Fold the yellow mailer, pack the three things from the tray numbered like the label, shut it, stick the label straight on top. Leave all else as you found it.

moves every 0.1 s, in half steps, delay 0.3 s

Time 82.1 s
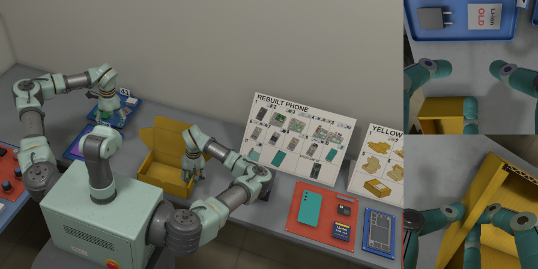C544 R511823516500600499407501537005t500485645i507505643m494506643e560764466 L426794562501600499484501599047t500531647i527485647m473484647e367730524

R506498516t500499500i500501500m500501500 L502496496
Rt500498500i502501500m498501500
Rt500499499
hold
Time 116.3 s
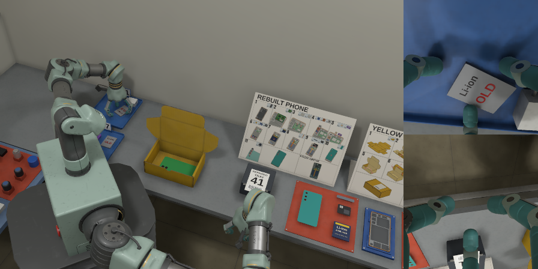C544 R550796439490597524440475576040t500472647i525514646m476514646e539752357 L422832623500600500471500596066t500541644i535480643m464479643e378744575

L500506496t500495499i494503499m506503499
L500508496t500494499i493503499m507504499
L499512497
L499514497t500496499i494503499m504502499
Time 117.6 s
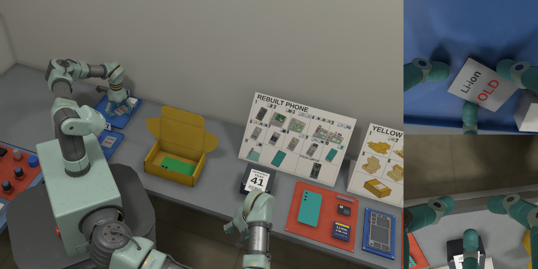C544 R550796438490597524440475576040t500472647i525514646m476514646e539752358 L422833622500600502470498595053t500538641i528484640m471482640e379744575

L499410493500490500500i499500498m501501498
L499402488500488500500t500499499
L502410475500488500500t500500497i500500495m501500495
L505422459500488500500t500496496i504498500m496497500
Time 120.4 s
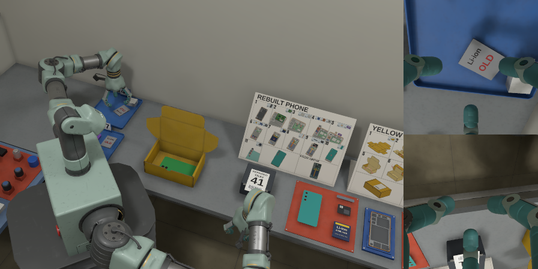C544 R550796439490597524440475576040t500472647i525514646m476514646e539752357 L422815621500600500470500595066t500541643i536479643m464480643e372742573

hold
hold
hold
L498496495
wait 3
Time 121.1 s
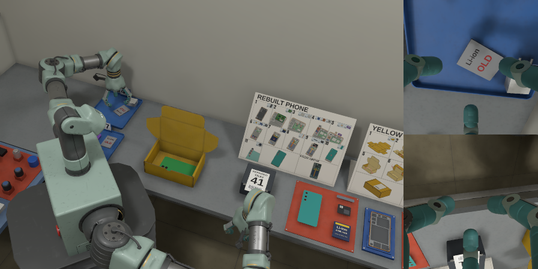C544 R550796439490597524440475576040t500472647i525514646m476514646e539752357 L422816621500600500471500596066t500541643i536479644m464479643e372742573

L499500497
L498528499500502500500
L498560499
L498580499
L498578499
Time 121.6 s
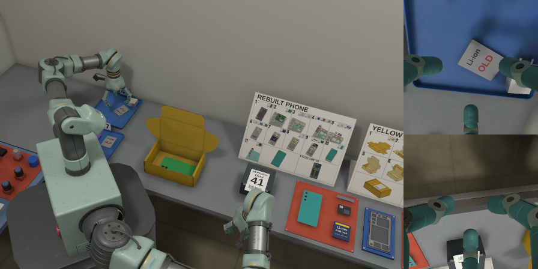C544 R550796439490597524440475576040t500472647i525514646m476514646e539752357 L422816621500600500471500596066t500541643i536479644m464479643e372742573

L499562497
L499544497
L499524497
hold
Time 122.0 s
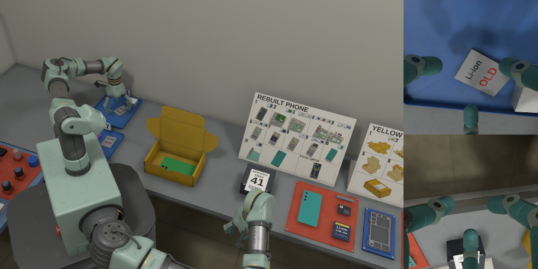C544 R550796439490597524440475576040t500472647i525514646m476514646e539752357 L421827621500600500472500596066t500541643i536479644m464479643e375743574

hold
hold
hold
Lt500498500i497501500m503501500
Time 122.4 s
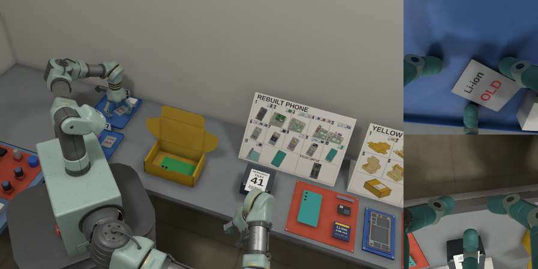C544 R550796438490597524440475576040t500472647i525514646m476514646e539752357 L422832621500600500471500596067t500541643i536480643m464480643e378743575

Lt500495499i493504499m507504499
Lt500494499i492504498m508504498
L499508497
L499508497t500496499
L500508496t500497498i498502498m502501498
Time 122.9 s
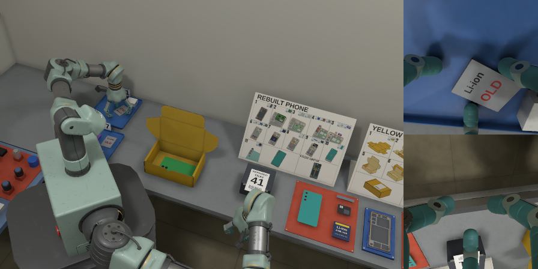C544 R550796438490597524440475576040t500472647i525514646m476514646e539752357 L421833621500600500471500596062t500539643i535480643m467481642e378743575

hold
L500508496i498501499
L501504494t500496499i499501499m501501499
L501498494m501502499
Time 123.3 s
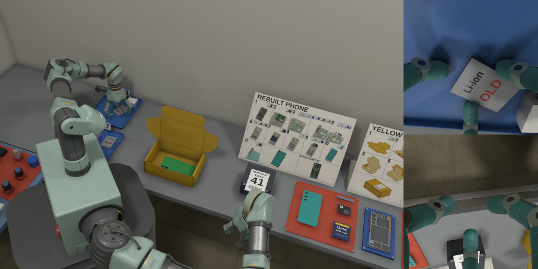C544 R550796439490597524440475576040t500472647i525514646m476514646e539752357 L421833622500600501471499596053t500537641i529483641m472483641e378743575

L501490494t500496499i499501499
L501484494t500495498i498501498m501501498
L500474496
L498466495t500498498m501501498
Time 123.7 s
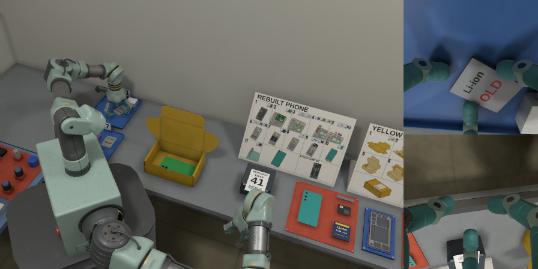C544 R550796439490597524440475576040t500472647i525514646m476514646e539752357 L421833622500600501471499596051t500537640i528484639m472484639e378743575

L498466495t500498498i499500498m501501498
hold
Lt500500497i500500496m501500496
Lt500498496i501500497m499499497
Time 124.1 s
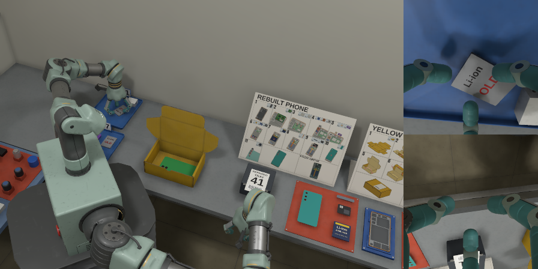C544 R550796439490597524440475576040t500472647i525514646m476514646e539752357 L421830621500600500472500596046t500533638i526485637m474485637e376743575

Li499501498m500500498
Lt500497498i497502499m503502499
hold
Lt500497500
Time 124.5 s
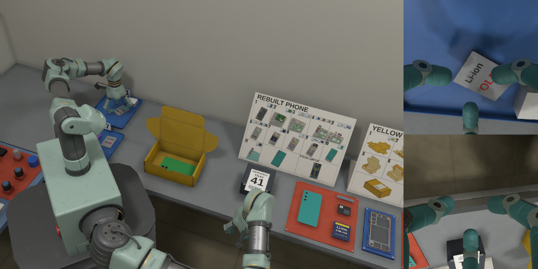C544 R550796439490597524440475576040t500472647i525514646m476514646e539752357 L421828621500600500472500596044t500531634i525485633m475485633e375743574

Lt500502500i503498500m497498500
hold
L498498499500502500500t500505501i505497501m495497501
L496498498i504498501m496498501
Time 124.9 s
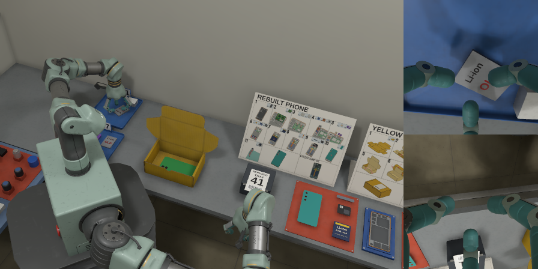C544 R550796439490597524440475576040t500472647i525514646m476514646e539752357 L421828621500600500472500596038t500528632i523487633m477487633e375743574

Lt500503503i505497504m495497504
L496496498500502500500t500503504
Lt500505506i505497506m495498506
L496496498500502500500t500506506
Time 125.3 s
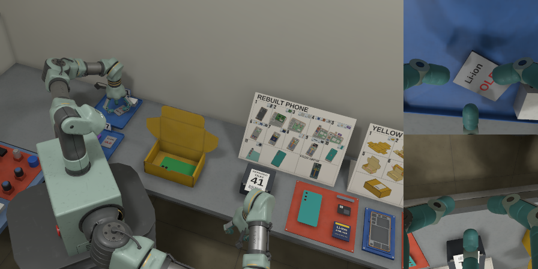C544 R550796439490597524440475576040t500472647i525514646m476514646e539752357 L421828621500600500472500596049t500533633i528484634m472484634e375743574

L498498499t500505505i504498506m496498506
L496498498500502500500t500504504
Lt500502502i501499502m499499502
hold
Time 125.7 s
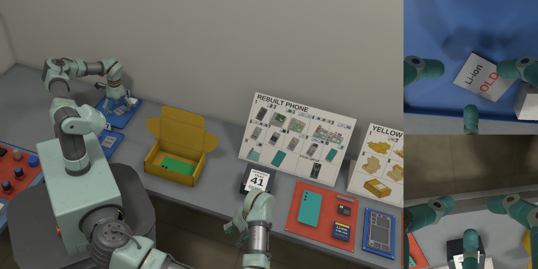C544 R550796439490597524440475576040t500472647i525514646m476514646e539752357 L421828622500600500473500596062t500539641i534481640m466481640e375743574

L499502497
L499512497
L499520497
L499520497
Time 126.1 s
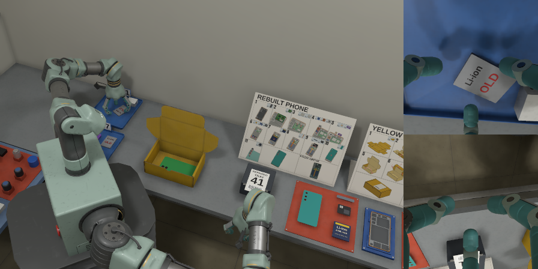C544 R550796439490597524440475576040t500472647i525514646m476514646e539752357 L421828622500600500474500597066t500541644i535479643m464480643e375743574

L499514497t500498498i499501498m502501498
L499506497
L499502497t500497497i499501500m501501500
L499502497t500495498i495503500m505502500
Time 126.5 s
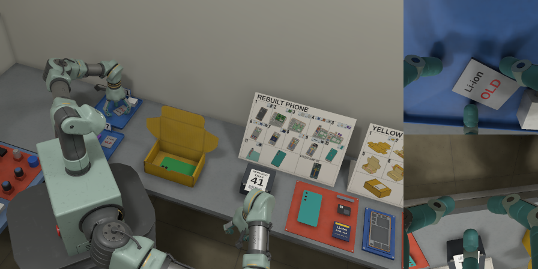C544 R550796439490597524440475576040t500472647i525514646m476514646e539752357 L421832622500600499474500597066t500541643i535479643m465480643e377743575

L499502497t500497496i496502495m503502495
L499506497t500498499i497501499m502501499
Lt500498500i496502499m503502499
L498502499t500497500i496502499m504502499
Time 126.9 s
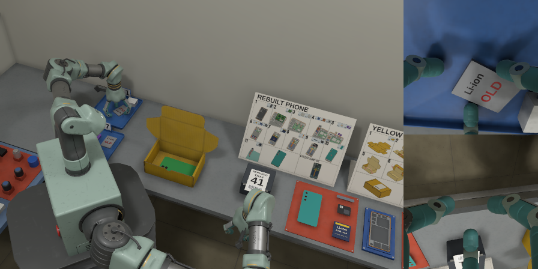C544 R550796439490597524440475576040t500472647i525514646m476514646e539752357 L421833622500600499474501597061t500537640i534481642m467481642e377743575

hold
Lt500497499
L500502496t500497498i499501498m502502498
L500502496m502503498
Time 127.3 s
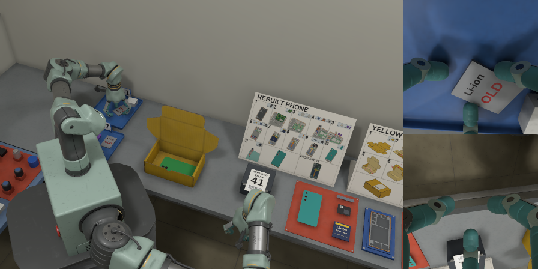C544 R550796439490597524440475576040t500472647i525514646m476514646e539752357 L421833622500600500474500597051t500535639i528484639m471483639e377743575

hold
Lt500497498i499501498m502503498
hold
hold
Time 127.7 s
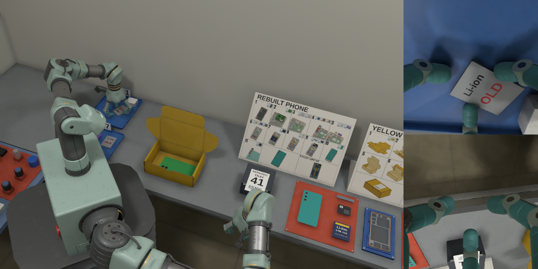C544 R550796439490597524440475576040t500472647i525514646m476514646e539752357 L421834622500600500474500597049t500535637i526485637m472483637e378744575

Lt500496498i499500499m503503498
Lt500494497i498501496m505504495
Lt500493495i498501496
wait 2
L499498497
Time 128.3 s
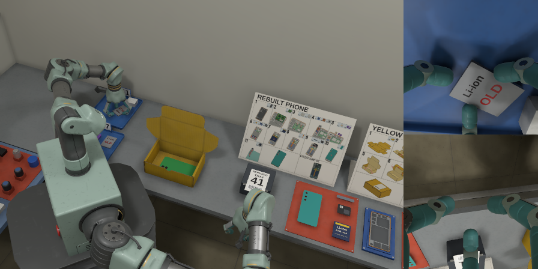C544 R550796439490597524440475576040t500472647i525514646m476514646e539752357 L421834622500600500474500597046t500534635i524486633m473482635e378744575

L499502497
hold
hold
hold
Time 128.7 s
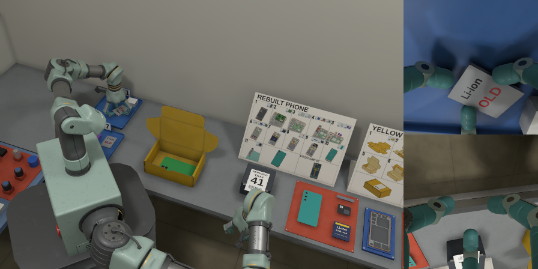C544 R550796439490597524440475576040t500472647i525514646m476514646e539752357 L421834622500600500474500597045t500532633i523487631m472481634e378744575

L499500497
L499502497t500496499m504507497
hold
hold
L498498499
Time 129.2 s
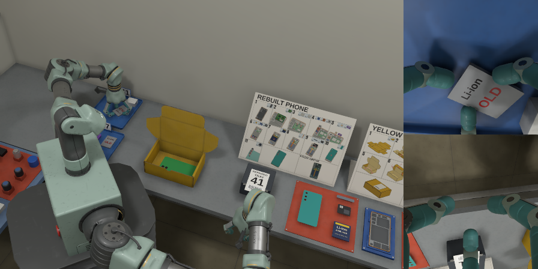C544 R550796439490597524440475576040t500472647i525514646m476514646e539752357 L421835622500600499474501597045t500532633i523487631m472481634e378744575

L498494499
L498490499
L499488497
L501484498
L500482496
L499480497
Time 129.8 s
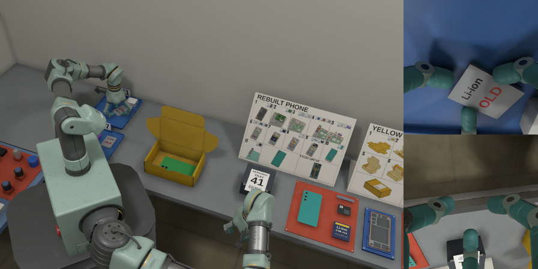C544 R550796439490597524440475576040t500472647i525514646m476514646e539752357 L420835622500600499474501597046t500533633i523487631m472481633e378744575

L499480497
L499478497
L499476497
hold
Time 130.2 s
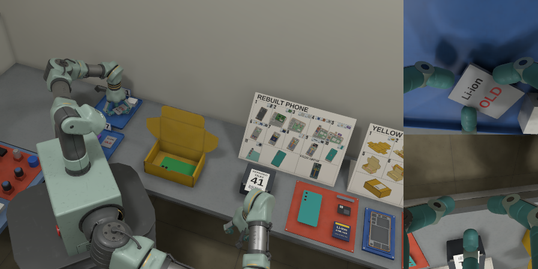C544 R550796439490597524440475576040t500472647i525514646m476514646e539752357 L421833622500600499474500597046t500533633i523487631m472481633e377743575

hold
hold
hold
L499462497502496501500
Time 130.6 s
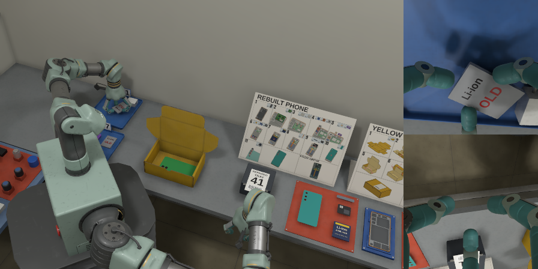C544 R550796439490597524440475576040t500472647i525514646m476514646e539752357 L420830622500600500474500597046t500533633i523487631m472481633e376743574

L500428496502492501500
L500406489501488498500
L501408478500486500500
L506422457500486500500
L512436435500486500500
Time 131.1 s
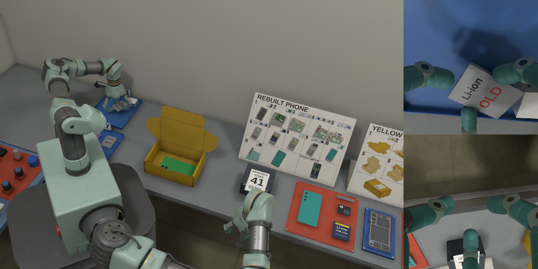C544 R550796439490597524440475576040t500472647i525514646m476514646e539752357 L421825622500600500472500596046t500533633i523487631m472481633e374742574

L518458401500486500500
Re501500503 L521478376500486500500e460506478
L524490357500486500500
L525496351498486499500
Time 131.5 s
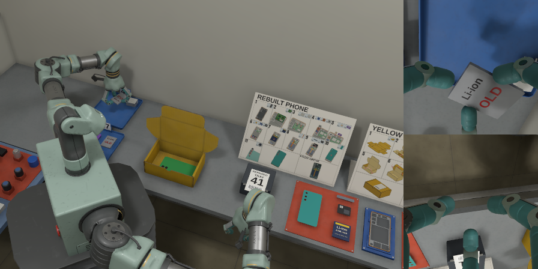C544 R550796439490597524440475576040t500472647i525514646m476514646e539752357 L421813618500600500466500594046t500533633i523487631m472482633e368741571

L528496350498488499500
L526498349497488501500
L529498351498486499500m504507498
L534498355498486499500
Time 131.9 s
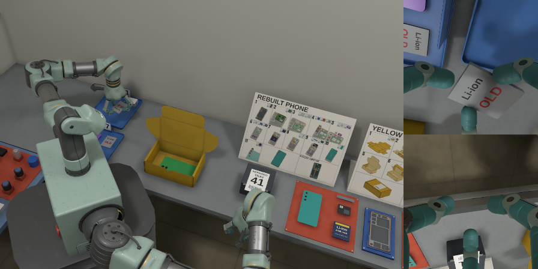C544 R550796439490597524440475576040t500472647i525514646m476514646e539752357 L426809595500600501457499590046t500533633i523487631m472482633e361742567

L549498366498486499500
L566496381498486499500
L590496398498486499500
L609498413498486499500
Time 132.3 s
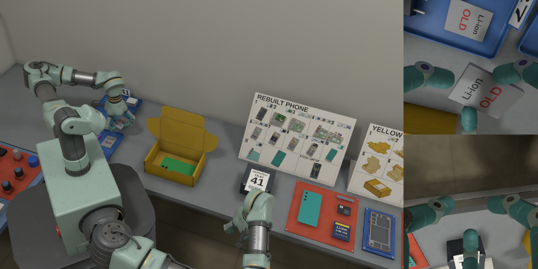C544 R550796439490597524440475576040t500472647i525514646m476514646e539752357 L431809570500600501450499587046t500533633i523487631m471482634e361741567

Re501500503 L624498424500486500500e680490554
L630498431500486500500e688486540
L626496438500494500500
L619496446498508499500
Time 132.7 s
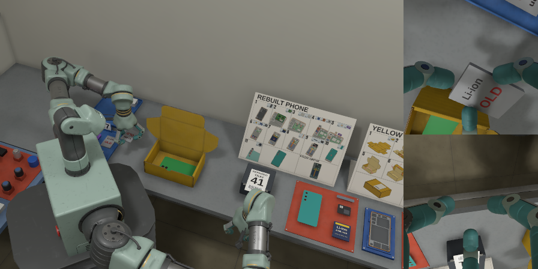C544 R550796439490597524440475576040t500472647i525514646m476514646e539752357 L444809552500600501444500583046t500533633i523487631m471482634e378741575

L602498458498534499500
L586498469498558499500
L573500478501576498500
L570500481501582498500
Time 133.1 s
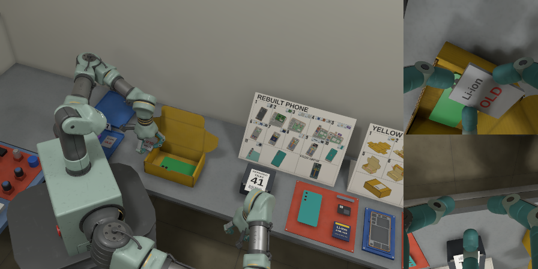C544 R550796439490597524440475576040t500472647i525514646m476514646e539752357 L466809541499600500440499580046t500533633i523487631m471482634e409739581

L571500484501584498500e580480483
L571500484500584500500
L571500484500584500500
L566498484500578500500
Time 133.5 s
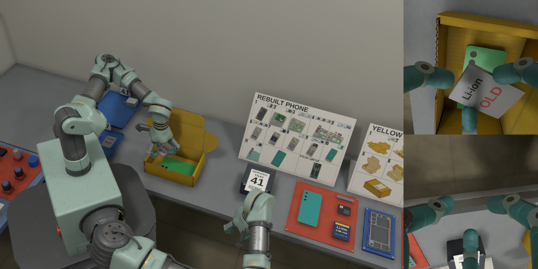C544 R550796439490597524440475576040t500472647i525514646m476514646e539752357 L480810537500600500474500597046t500533633i523487631m471482634e425738579

L547498488501556498500
hold
hold
hold
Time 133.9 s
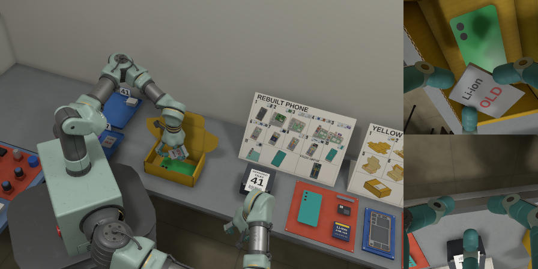C544 R550796438490597524440475576040t500472647i525514646m476514646e539752357 L492810534499600500522500598046t500533633i523487631m471482634e438735576

hold
hold
hold
hold
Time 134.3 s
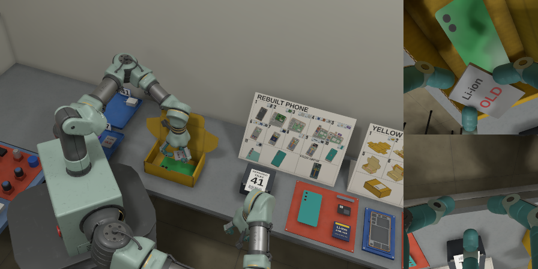C544 R550796438490597524440475576040t500472647i525514646m476514646e539752357 L495810533500600500535499594046t500533633i523487631m471482634e441734575

hold
L497498501
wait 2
L498498499
hold
L499514497
L499540497
L497568497
L496582498500502500500
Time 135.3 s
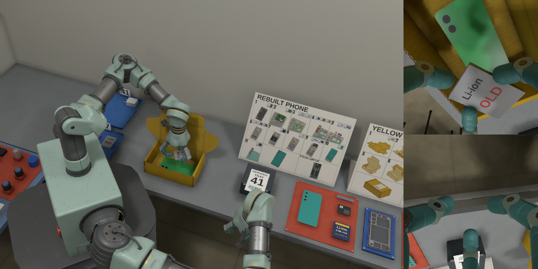C544 R550796438490597524440475576040t500472647i525514646m476514646e539752357 L495810534500600500534500594046t500533633i523487631m471482634e440734575

L498582499
L498572499
L499556497
L498542499
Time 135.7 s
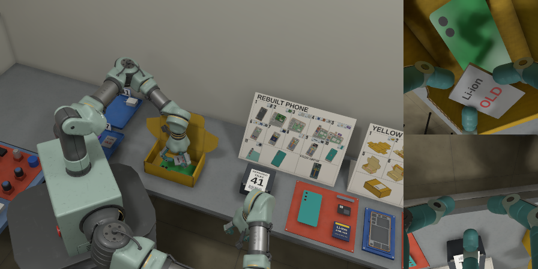C544 R550796438490597524440475576040t500472647i525514646m476514646e539752357 L495818533500600501534500594046t500533633i523487631m471482634e442740574

L498526499t500498499m502503499
L498514499t500499500m501500500
Lt500501501i501499500m499499502
Lt500503504i503498500m497499504
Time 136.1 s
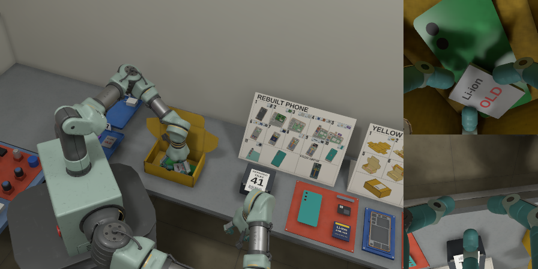C544 R550796439490597524440475576040t500472647i525514646m476514646e539752357 L495831533500600500535500594046t500533633i523487631m471482634e443747574

Lt500505505i504498501m496498505
Lt500509509i510494511m492496510
Lt500510508i509495511m491496510
Lt500508505i507496508m489496509
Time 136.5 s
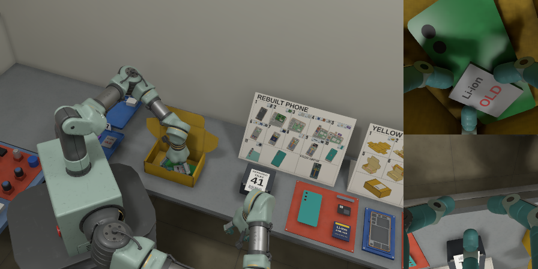C544 R550796438490597524440475576040t500472647i525514646m476514646e539752357 L495832533500600500535499594049t500534635i524486631m471481635e443748573

Lt500503501m488496507
Li502499502m487495506
Lt500497497m486495505
Lt500498499i502499501m486495505
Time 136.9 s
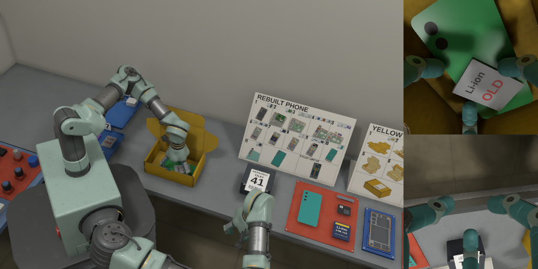C544 R550796438490597524440475576040t500472647i525514646m476514646e539752357 L495831533501600501535499594061t500540643i534481642m469481643e443747574

Lt500499500i502499501m485495504
Lt500502502m486494504
Lm486494503
L495516502
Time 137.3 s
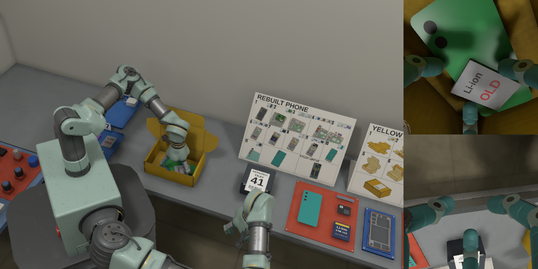C544 R550796438490597524440475576040t500472647i525514646m476514646e539752357 L496830533502600499535500593063t500539641i535480643m467480645e442747574

L495514502
L495510502m490496502
L496504500m502501498
L496498500t500497500i498502501m504501499
